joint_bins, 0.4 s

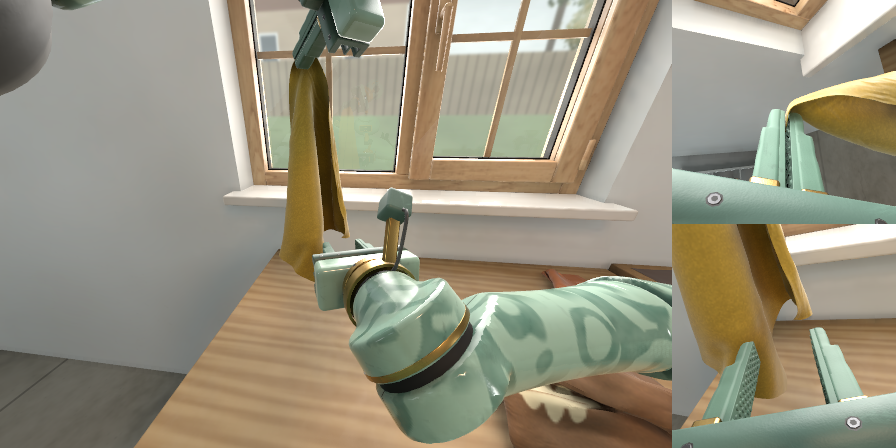R joints 116 17 -81 126 55 -111 -61, 582 47 995, 92 35 -19, 35 -94 1, 41. L joints 167 -8 -113 42 -148 131 -63, 650 116 1260, 64 63 -43, -28 -34 -90, 2. Torso joints 102. Base. Head 9 23. Camera 280 14 1165, 91 14 -39, 15 -99 0

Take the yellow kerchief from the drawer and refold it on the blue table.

124 101 125 98 141 83 157 95 128 128 128 128 128 128 128 0 128 128 128 128 128 128
